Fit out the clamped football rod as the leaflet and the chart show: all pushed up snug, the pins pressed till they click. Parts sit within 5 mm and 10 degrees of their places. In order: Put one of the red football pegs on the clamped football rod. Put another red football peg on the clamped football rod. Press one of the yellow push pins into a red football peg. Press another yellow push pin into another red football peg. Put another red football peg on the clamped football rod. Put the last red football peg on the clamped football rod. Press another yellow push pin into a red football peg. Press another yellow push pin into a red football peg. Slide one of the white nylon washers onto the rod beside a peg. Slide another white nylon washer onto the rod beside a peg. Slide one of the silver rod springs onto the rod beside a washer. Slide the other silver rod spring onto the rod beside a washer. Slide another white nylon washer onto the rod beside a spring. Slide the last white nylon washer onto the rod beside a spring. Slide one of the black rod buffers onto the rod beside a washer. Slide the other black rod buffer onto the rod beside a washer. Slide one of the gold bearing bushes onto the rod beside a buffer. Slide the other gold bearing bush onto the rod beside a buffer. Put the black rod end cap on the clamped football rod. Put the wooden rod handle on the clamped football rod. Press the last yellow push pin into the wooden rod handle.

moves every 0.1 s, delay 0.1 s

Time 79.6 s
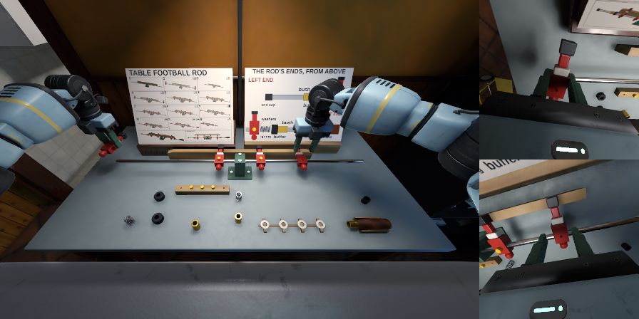C546 R558607360500600500600500500048e605545297 L376608365500600499599500488033e380556288 E500546

L487531492500489500500
L494519494501493500500
L499509496
L500503498500499500500
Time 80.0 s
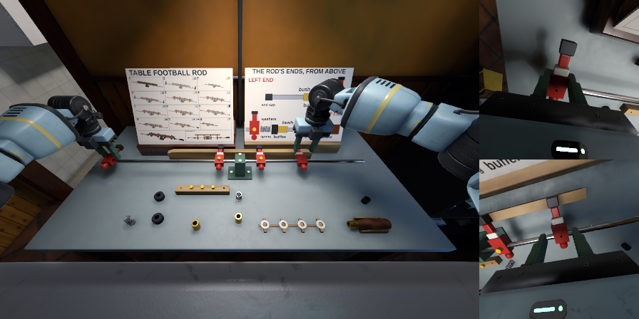C546 R558606360500600501600500500048e605545298 L372617362500600500600500499033e377560285 E500546

hold
hold
hold
L502500500
L503500500
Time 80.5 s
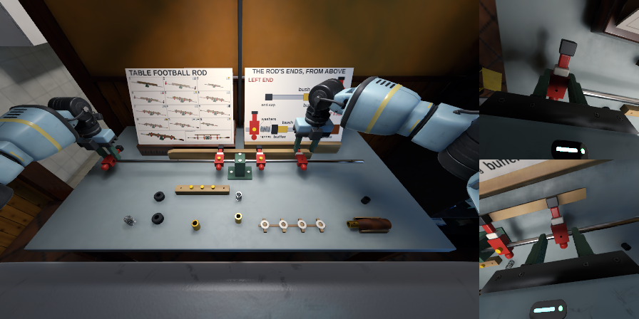C546 R558607360500600500600500500048e604545298 L372617362500600500600500500033e377560285 E500546

L505500500
L506500500
L507500500
L506500500
